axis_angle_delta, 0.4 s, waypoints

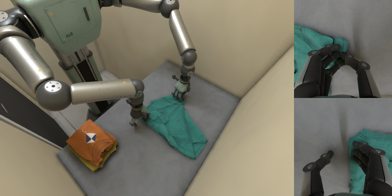R 529 -46 23, 5 -3 -100, 6 100 -3, 49, tips 0 -34 145, 23 33 146, 0 33 147, -23 33 147. L 621 259 18, 3 -5 -100, 33 94 -3, 0, tips 0 4 144, 23 -16 144, 0 -13 147, -23 5 145. Base. Camera 805 -292 785, -37 43 -82, 77 64 -2

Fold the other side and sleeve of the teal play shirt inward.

right position: 0.0 0.0 0.0; rotation: 0.53 -0.85 0.09 0.6; gripper: 5.0; thumb: 0.0 0.0 0.0; index: 0.0 0.1 0.0; middle: 0.0 0.1 -0.1; ring: 0.0 0.0 0.0
left position: -0.1 0.1 -0.4; rotation: -0.19 0.96 -0.20 0.4; gripper: 0.1; thumb: 0.0 -1.3 -0.7; index: 0.0 0.1 0.0; middle: 0.0 1.0 -0.3; ring: 0.0 0.3 -0.2
base: 0.0 0.0 0.0
